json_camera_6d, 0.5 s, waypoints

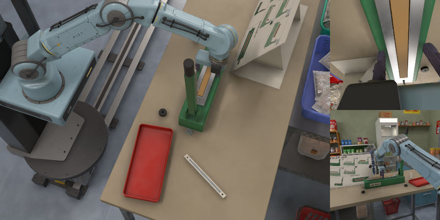R 183 -130 1462, 4 46 89, -94 -29 19, 65. Base. Camera 1329, -3 -46 -89
{"arm": {"position": [0.183, -0.130, 1.462], "rotation": [-0.342, 0.841, -0.420, -0.939, -0.289, 0.187], "gripper": 0.065}, "base": [0.000, 0.000, 0.000]}

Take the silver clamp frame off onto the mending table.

{"arm": {"position": [0.179, -0.128, 1.468], "rotation": [-0.343, 0.840, -0.421, -0.939, -0.289, 0.187], "gripper": 0.056}, "base": [0.000, 0.000, 0.000]}
